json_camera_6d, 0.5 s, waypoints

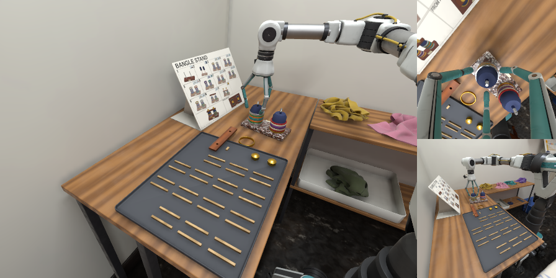R 212 -137 903, -1 83 56, 93 22 -30, 73, tips 0 -43 200, 37 22 200, -37 22 200. Camera 485, 1 -83 -56
{"arm": {"position": [0.212, -0.137, 0.903], "rotation": [0.370, -0.521, 0.769, 0.929, 0.219, -0.299], "gripper": 0.073, "thumb": [0.000, -0.043, 0.200], "index": [0.037, 0.022, 0.200], "middle": [-0.037, 0.022, 0.200]}}

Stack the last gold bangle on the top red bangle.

{"arm": {"position": [0.180, -0.123, 0.821], "rotation": [0.238, -0.544, 0.804, 0.971, 0.147, -0.188], "gripper": 0.073, "thumb": [0.000, -0.042, 0.199], "index": [0.038, 0.022, 0.200], "middle": [-0.037, 0.022, 0.200]}}
